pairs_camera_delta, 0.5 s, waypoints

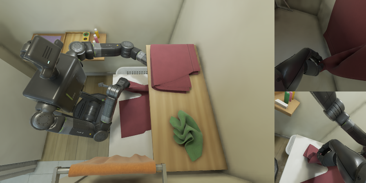R -111 -38 952, 0 30 95, 35 -89 28, 0, tips 19 50 120, 22 60 126, 4 52 123, -13 51 122, -28 52 109. L 302 -26 995, 55 11 83, -36 -86 35, 0, tips 17 -47 121, 23 -62 126, 4 -61 125, -12 -55 122, -28 -57 109. Base. Camera 987, 3 -39 -92

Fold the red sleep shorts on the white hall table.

R: position x=+1 y=+0 z=-2 rotation rx=-0.3 ry=+0.2 rz=-0.1 thumb thumb_x=+1 thumb_y=+24 thumb_z=-15 index index_x=-2 index_y=-23 index_z=-10 middle middle_x=+0 middle_y=-6 middle_z=-3 ring ring_x=+0 ring_y=+1 ring_z=+0 little little_x=+0 little_y=+0 little_z=+0 | L: position x=+0 y=+0 z=+0 rotation rx=-0.1 ry=+0.0 rz=+0.0 thumb thumb_x=+2 thumb_y=-25 thumb_z=-15 index index_x=-3 index_y=+22 index_z=-9 middle middle_x=+1 middle_y=+10 middle_z=-4 ring ring_x=+0 ring_y=+0 ring_z=+0 little little_x=+0 little_y=+0 little_z=+0 | base forward=+0 left=+0 turn_left=+0.0
